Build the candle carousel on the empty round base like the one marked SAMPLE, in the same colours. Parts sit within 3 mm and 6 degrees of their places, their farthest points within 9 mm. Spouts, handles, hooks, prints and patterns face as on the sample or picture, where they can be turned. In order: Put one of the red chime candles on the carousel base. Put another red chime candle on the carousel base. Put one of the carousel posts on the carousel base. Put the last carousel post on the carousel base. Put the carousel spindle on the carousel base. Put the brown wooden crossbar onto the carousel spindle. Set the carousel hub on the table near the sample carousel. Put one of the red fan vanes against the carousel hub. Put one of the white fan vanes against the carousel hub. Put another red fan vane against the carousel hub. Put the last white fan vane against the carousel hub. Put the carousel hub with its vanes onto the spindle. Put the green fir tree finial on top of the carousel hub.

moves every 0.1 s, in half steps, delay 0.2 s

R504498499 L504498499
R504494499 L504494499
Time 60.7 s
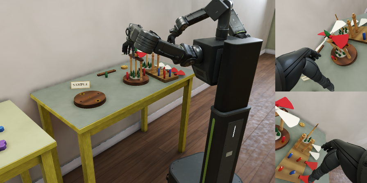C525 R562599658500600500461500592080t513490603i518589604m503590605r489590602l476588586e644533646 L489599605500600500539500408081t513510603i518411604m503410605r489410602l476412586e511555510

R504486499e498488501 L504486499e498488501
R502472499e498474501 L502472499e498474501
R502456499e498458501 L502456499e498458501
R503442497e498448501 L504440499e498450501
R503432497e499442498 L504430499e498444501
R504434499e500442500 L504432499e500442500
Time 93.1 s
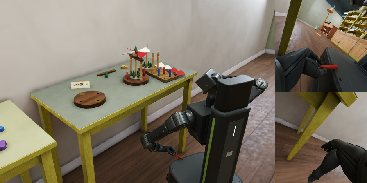C525 R645704667500600500471500596080t513490603i518589604m503590605r489590602l476588586e727669633 L576810609566533433429500430005t513473604i513447605m505464562r492466555l482467550e518746572

hold
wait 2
Lt500498500i500503500
Lt500496500i500505500
Lt500496500i501505500
Lt500496500i501505500
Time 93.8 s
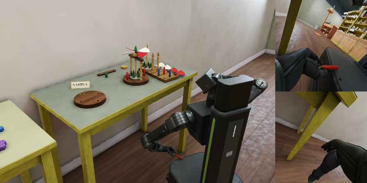C525 R645704667500600500471500596080t513490603i518589604m503590605r489590602l476588586e727669633 L576810609566533433429500430006t513474604i513448605m505464563r492466556l482467550e518746572

Lt500498499i500504499m500500499
Lt501495498i501506497m500500498r500500498l501500498
Lm500500497
Lt501492498i501506498m500500497r500500497l501500498
Lm500500497l500500498
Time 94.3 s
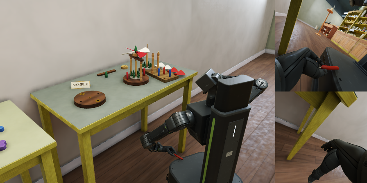C525 R645704667500600500471500596080t513490603i518589604m503590605r489590602l476588586e727669633 L576810609566533433429500430004t513473604i513451605m506463561r492466554l482467549e518746572

Lt500493499m500500497r500500498l500500498
Lr500500498
hold
hold
L499496498t501494498i501507498m500500499r500499499l500499499
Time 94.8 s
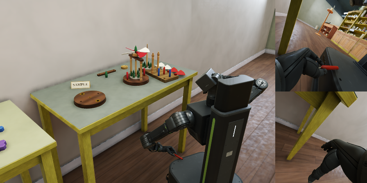C525 R645704667500600500471500596080t513490603i518589604m503590605r489590602l476588586e727669633 L576810609566533433429500430003t513473605i513450605m506463557r492466551l482467546e518746572

L499492498
L500486500
L500482500
L500480500
L502482499e488488502
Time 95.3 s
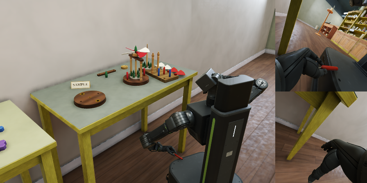C525 R645704667500600500471500596080t513490603i518589604m503590605r489590602l476588586e727669633 L576808609566533433429500430003t513473604i513450605m506463556r492466550l482466545e517745572

hold
hold
hold
L499498498
hold
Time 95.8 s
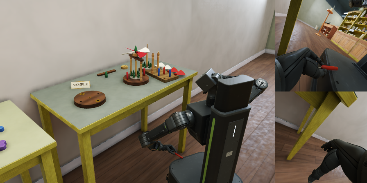C525 R645704667500600500471500596080t513490603i518589604m503590605r489590602l476588586e727669633 L576806609566533433429500430003t513473604i513450605m506463556r492466550l482466545e515744572

hold
L495494485499498503500
L490486468495494506500
L481476437491486511500
L472468410488480514500
L466462389485476519500
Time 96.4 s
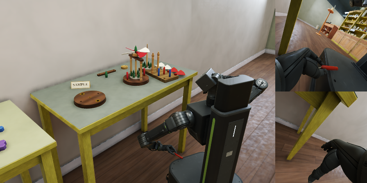C525 R645704667500600500471500596080t513490603i518589604m503590605r489590602l476588586e727669633 L575805605567533434431497428003t513473604i513450605m506463556r492466550l482466545e511741567

L460458376484474522500
L455458369482472522500
L453458368482472524500
L449462369483474526500
L445466370484476530500
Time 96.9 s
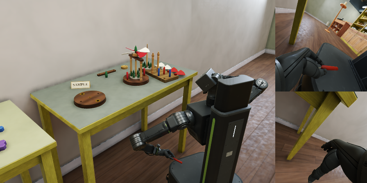C525 R645704667500600500471500596080t513490603i518589604m503590605r489590602l476588586e727669633 L567797581573537443447479418003t513473604i513450605m506463556r492466550l482466545e499724542

L441472376485480534500
L439478385487484540500
L441484403493492544500
L443492423498498547500
L449498444502506547500
